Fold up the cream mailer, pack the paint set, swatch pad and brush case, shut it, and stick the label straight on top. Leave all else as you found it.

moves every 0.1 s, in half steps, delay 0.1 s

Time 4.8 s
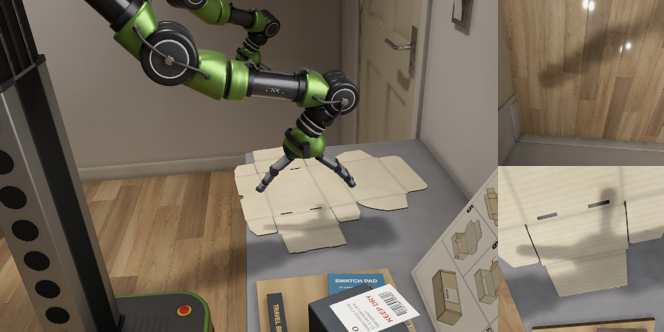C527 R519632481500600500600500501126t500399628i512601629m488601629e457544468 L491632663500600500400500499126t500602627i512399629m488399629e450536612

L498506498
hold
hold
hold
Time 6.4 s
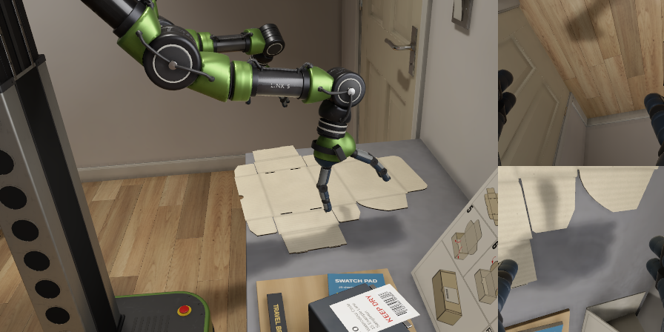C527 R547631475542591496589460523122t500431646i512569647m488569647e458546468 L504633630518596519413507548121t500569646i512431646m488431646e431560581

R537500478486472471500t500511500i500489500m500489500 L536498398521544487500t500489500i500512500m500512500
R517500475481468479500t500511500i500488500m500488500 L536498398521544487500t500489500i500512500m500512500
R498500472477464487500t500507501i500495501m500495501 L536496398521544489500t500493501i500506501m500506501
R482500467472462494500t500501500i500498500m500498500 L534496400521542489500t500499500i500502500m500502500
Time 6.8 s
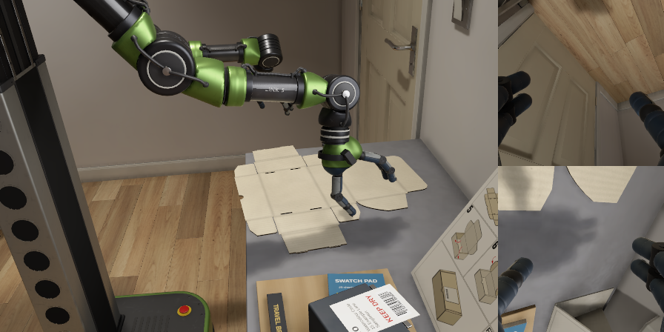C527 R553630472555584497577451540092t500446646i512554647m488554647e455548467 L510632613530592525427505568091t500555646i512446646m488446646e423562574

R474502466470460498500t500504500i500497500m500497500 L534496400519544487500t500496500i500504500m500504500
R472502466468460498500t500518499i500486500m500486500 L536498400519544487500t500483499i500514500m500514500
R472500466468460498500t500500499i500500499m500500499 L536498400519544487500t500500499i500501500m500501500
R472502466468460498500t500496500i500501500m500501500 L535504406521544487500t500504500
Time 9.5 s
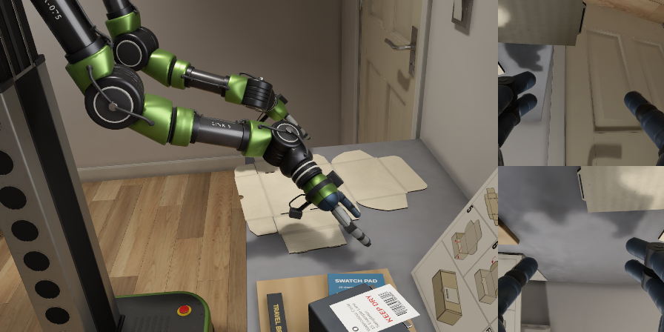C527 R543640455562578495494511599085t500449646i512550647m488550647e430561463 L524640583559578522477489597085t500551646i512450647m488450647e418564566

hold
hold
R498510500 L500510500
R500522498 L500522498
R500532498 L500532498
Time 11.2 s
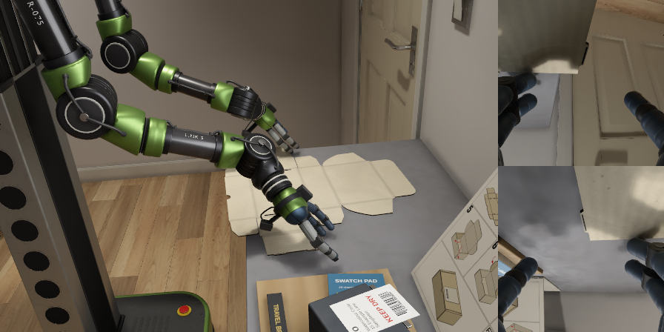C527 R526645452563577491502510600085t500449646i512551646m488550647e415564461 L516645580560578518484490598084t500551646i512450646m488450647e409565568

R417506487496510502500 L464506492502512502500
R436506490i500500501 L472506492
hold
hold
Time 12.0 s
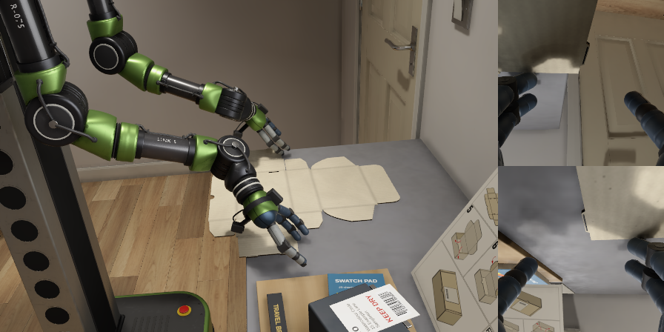C527 R512645450562577487508510599085t500449646i512551647m488550647e403565459 L510645579561578514490490599084t500551646i512451647m488450647e402565569

R494470500t500482500i500518500m500518500 L502466500502502502500i500495500
R485456523500498500500t500479500i500531496m500520500 L510450497494506504500
R469458560502498494500t500474493i500534489m500526493 L521448491482512507500i500500499
R447476595507496490500t500474487i500525486m500526487 L525460487469518512500i500502500
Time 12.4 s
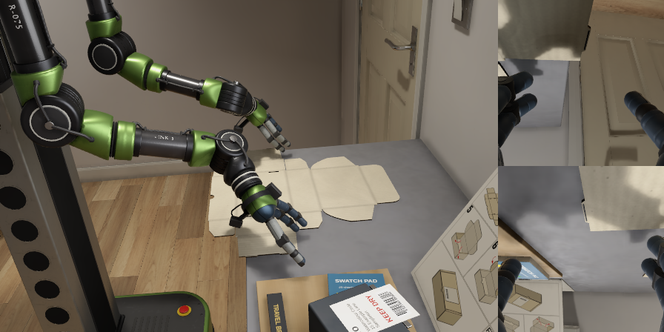C527 R511641451562578487508510599126t500428646i512576646m488570647e401565459 L511641578560579512492491599086t500551646i512447647m488450647e401565569

R435492617509496488500t500481488i500512490 L529470484463522514500i500502500
R433500624509496486500 L531476484459524516500
R431502626511496487500 L531478482459524516500i500501500
R431504626511496487500 L531480482459524516500
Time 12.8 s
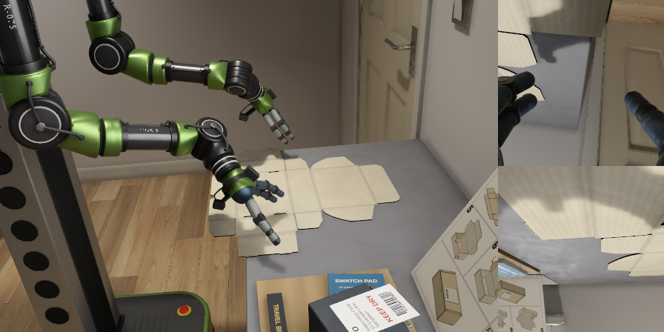C527 R501639470567574491507506600126t500406633i512593634m488592635e395565456 L516636575553584488504511599085t500551646i512449647m488450647e402565569

R429504624511496487500 L531480480459524516500
R427504626511494487500 L531480482457524514500
R429504626511494487500 L529482482457522514500
R431510622511494489500 L527486481457522514500
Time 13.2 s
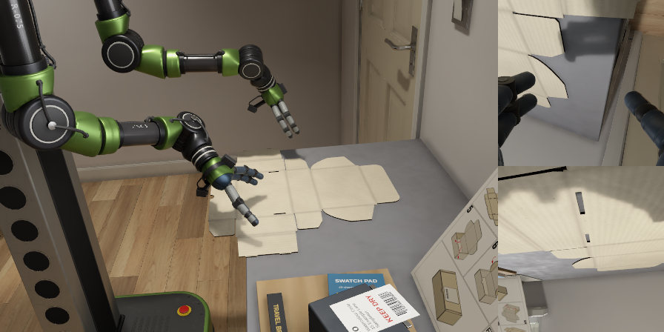C527 R490640490573568496505500600126t500406633i512593634m488593634e396565453 L521634571543582463514535593085t500551646i512449647m488450647e409565570

R438518613509496490500 L527488481455522510500
R449530593 L523492485454518503500
R460542570504498496500 L519496487452514497500
R473546545 L515500489452510491500
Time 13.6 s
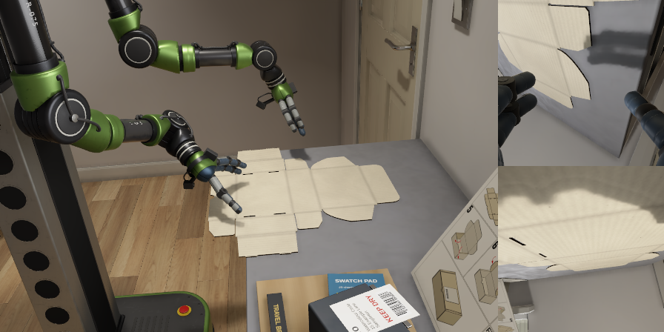C527 R481643508577564500503496600126t500406633i512593634m488593634e401565458 L525632568533572439522557579085t500551646i512449647m488450647e419563572

R483542523 L511504491453508487500
R491532510 L509506490453504485500
R494526502 L506510492453502483500
R496518500 L506510492453502483500
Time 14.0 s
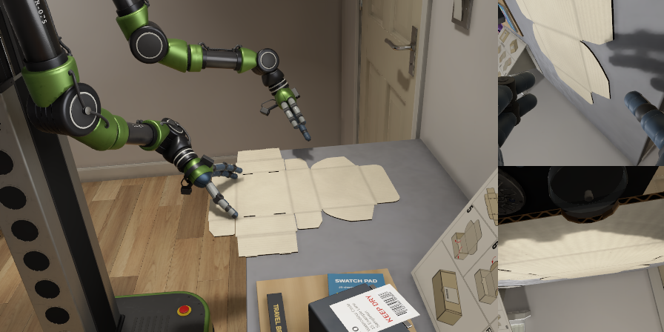C527 R479649512577564501502495600126t500406633i512593634m488593634e404565464 L527632566534551421529575560085t500551646i512449647m488450647e424562576

L506512492453502481500
L506512492453500481500
Rt500501501 L507512490455498481500
L506508492463496484500
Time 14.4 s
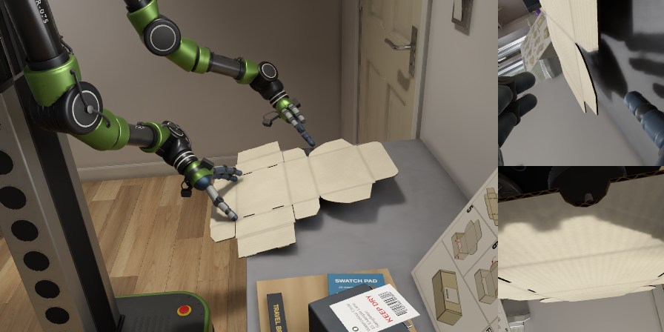C527 R478651512577564501502495600126t500405632i512593634m488593634e405565465 L528634564537524410537585538085t500551646i512449647m488450647e432559581

L504504494476496491500
hold
Rt500502501
hold
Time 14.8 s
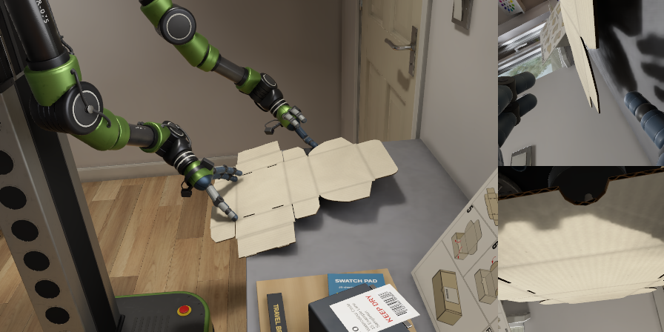C527 R478651512577564501502495600126t500405633i512593634m488593634e405565465 L529635564539510409541587527085t500551646i512449647m488450647e443554586

hold
hold
R498504500
R496506502
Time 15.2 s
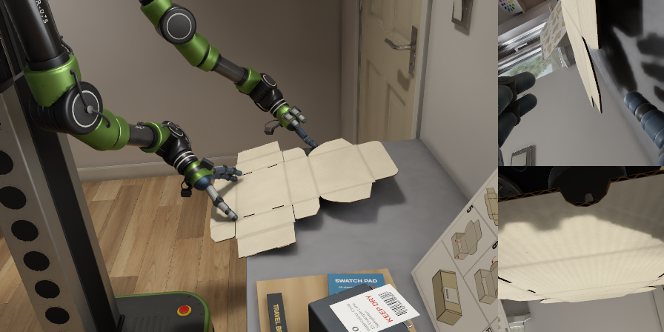C527 R478651512577564501502495600126t500406633i512593634m488593634e405565465 L529635564539510409541587527085t500551646i512449647m488450647e443554586

R496506502
Ri500501500
hold
hold
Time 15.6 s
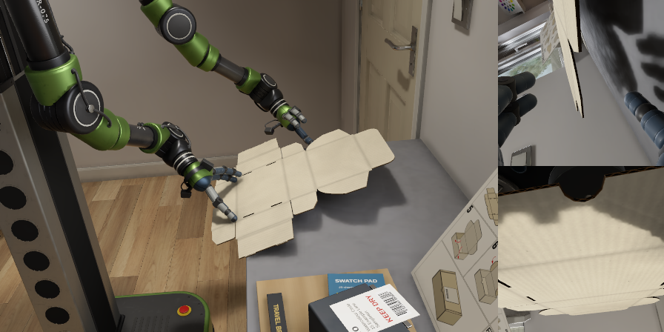C527 R478652512577564501502495600126t500406633i512594634m488593634e405565466 L529635564539510409541587527085t500551646i512449647m488450647e443554586

Rt500502501 L496500472498502500500
L495502446496504498500
L494504424496504498500
Ri500499500 L495504418496504498500
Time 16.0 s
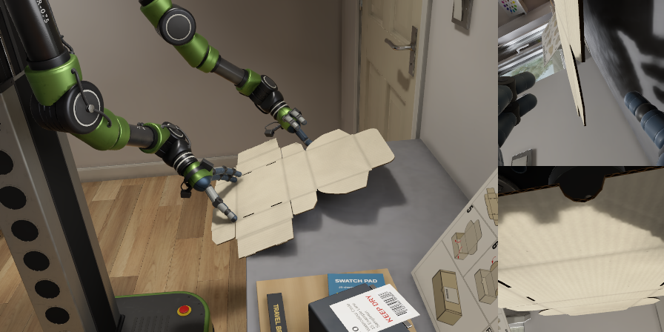C527 R478652512577564501502496600126t500406633i512594634m488593634e405565466 L529635559538509408542587525085t500551646i512449647m488450647e443554585

Rt500501501 L497502416
L497500416
L499498416
R500498500 L499498420
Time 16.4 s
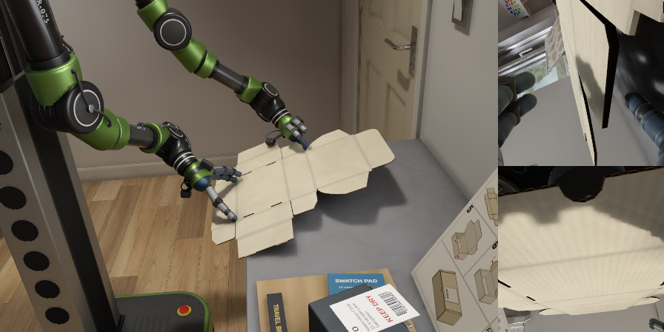C527 R478652512577564501502495600126t500406633i512593634m488593634e405565466 L529636546537507407543587524085t500551646i512449647m488450647e441556579

R502482500 L497498440
R506464498
R523460489502492498500
R541466478500484496500
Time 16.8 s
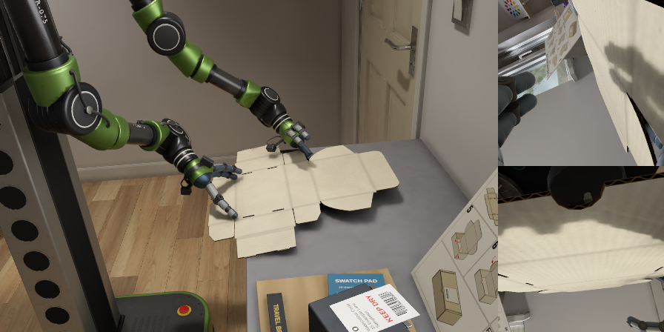C527 R479649513577564502502495600126t500407633i512593634m488593634e405565465 L529636537537507407543587524085t500552646i512449647m488450647e438557575

R556480465500476492500t500499500
R562490461501474490500t500499499
R550506469500478492500
R531520480500486494500
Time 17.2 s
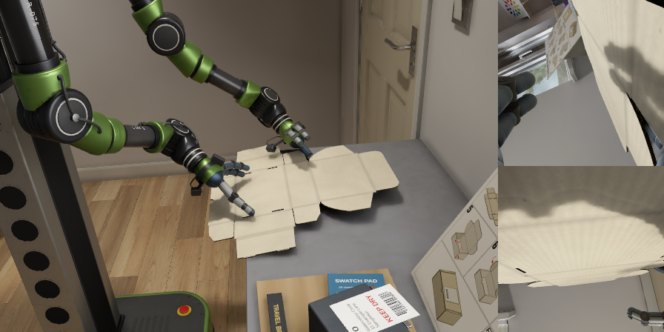C527 R488646508578562511490495599126t500406633i512593634m488593634e402565459 L529636536537507407543587524085t500552646i512449647m488450647e438557575

R515530491
R504532496 L498498500500502498500t500500499
R500524500 L490496501504512492500
L484492501511524487500
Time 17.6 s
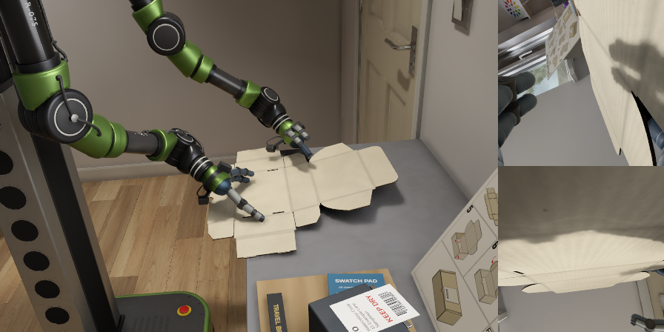C527 R491649506579560514485496599126t500405632i512593634m488593634e402565459 L528636536536507407544587523086t500553645i512449647m488450647e438557575

L478486503515536487500t500498500
Rt500501501 L474478503517542489500
L466464500518542497500t500496501
Ri500501500 L456448498520540503500t500495501
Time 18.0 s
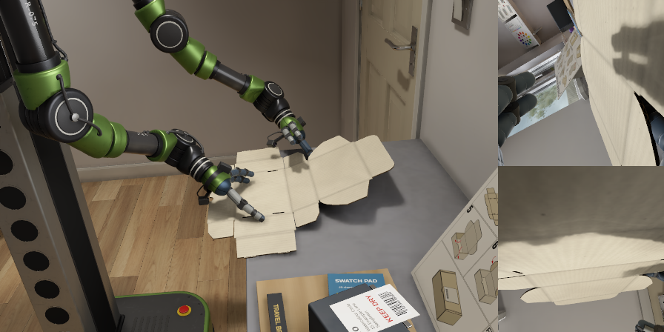C527 R491649507579560514485496599126t500405632i512593634m488593634e402565460 L525633537519512403554582520088t500555645i512449647m488450647e440556576

Rt500502502 L440438495519530517500t500494501
Rt500503502 L428434492519520523500
L412446493517510513500t500494501
R498514494502500500500i500497502m500498501 L402462492514508495500t500494501
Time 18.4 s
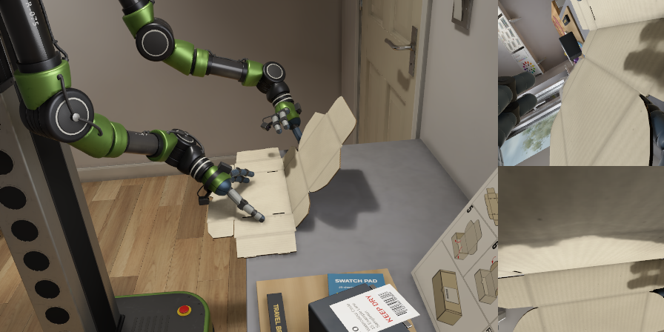C527 R491650507579560514485496599126t500404632i512594633m488593634e403565460 L516624536502523403551584521087t500553645i512449647m488450647e430560574

Rt500507504i500493504m500495503 L404484495507508474500
Rt500509506i500491505m500493504 L414500497504508462500
R498512496t500507505i500492505m500496503 L426514498502508456500t500495500
Rt500505504i500494504m500500501 L434524498503504454500
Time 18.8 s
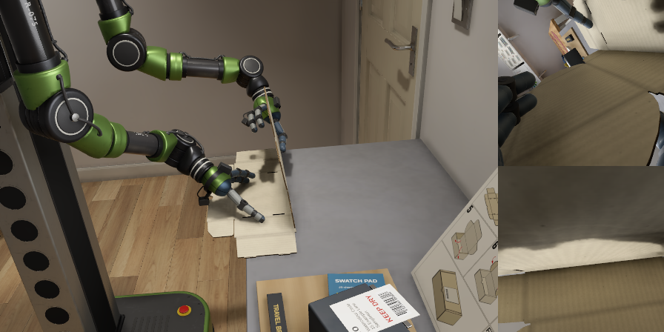C527 R491650507579560515485495599126t500405632i512594633m488588637e403565460 L501622536501529404562575523085t500551646i512449647m488450647e411565571

Rt500504503i500495503m500503499 L436532496500500456500
Rt500503502i500496502m500503498 L436538496498494464500
Ri500497502 L444536497499494476500
Rt500502501m500502498 L454530497503496486500
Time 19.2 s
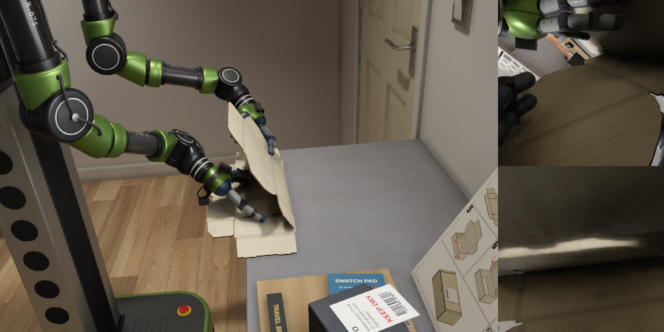C527 R491650507579560515485495599126t500405632i512594633m488590637e403565460 L491626535508528404578558523084t500551646i512449647m488450647e398565569

L472520498t500497500
R498512496i500498501m500502499 Lt500496500
Rt500501501 L492508500
hold
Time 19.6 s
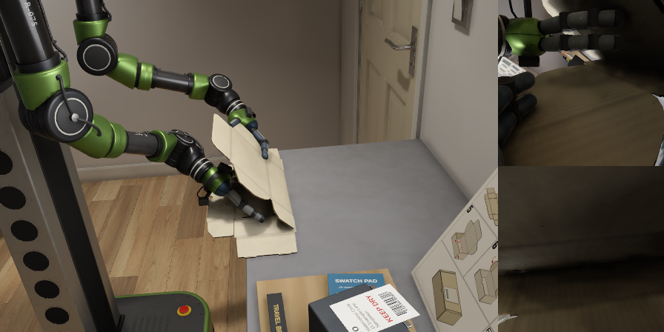C527 R491650507579560515485495599126t500405632i512594633m488592635e402565460 L487629535510529405581553525086t500552645i512449647m488450647e392565567

Rt500502502i500497502m500499501
Rt500505504i500495503m500497502 L500502500502500506500m500500499
Rt500508505i500493504m500495503 L520488501501502512500t500494500
Rt500509506i500492505m500495503 L544474502499506518500
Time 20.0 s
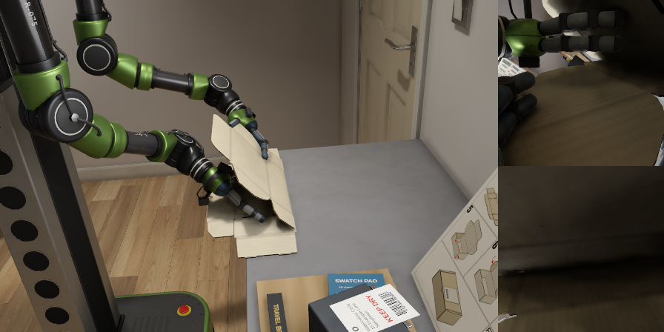C527 R490650507579560515485495599126t500405632i512594633m488591636e402565459 L487629535510529405581553525086t500552645i512449647m488450646e392565567

Rt500508504i500493504m500497501 L564464504498504530500m500499500
Rt500506504i500494504m500500499 L574464502496500538500
Rt500504503i500495503m500502499 L578472500495498546500t500497501
Ri500496502m500503498 L580478501493496548500t500499501
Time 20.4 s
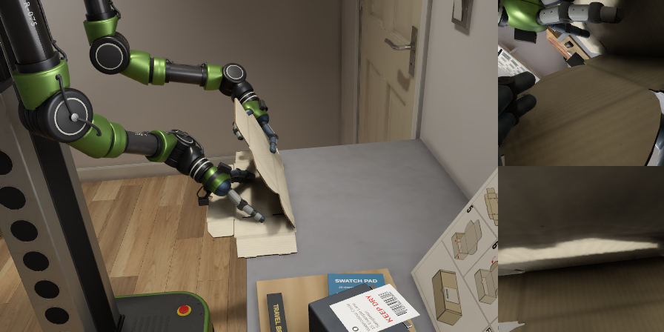C527 R490650507579560515485495599126t500406632i512594633m488587637e403565460 L496624536505529405572565523082t500548645i512449647m488449646e400565569

Rt500503502i500497502m500503498 L586490501493494546500t500500501
Rt500503502 L588498501496494542500t500502500
L588512501494494534500t500502500
L582522501495496524500t500503500
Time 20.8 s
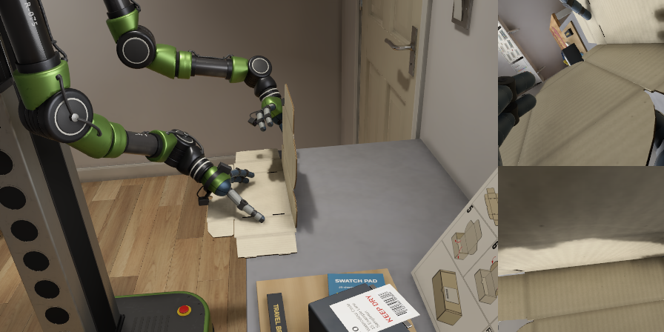C527 R490650507579560515485495599126t500405632i512594634m488590635e402565459 L509622536500526404553582523082t500548646i512449647m488449646e418564572

L558520501495496514500
hold
hold
Rt500504502i500496502 L502500500502500500500
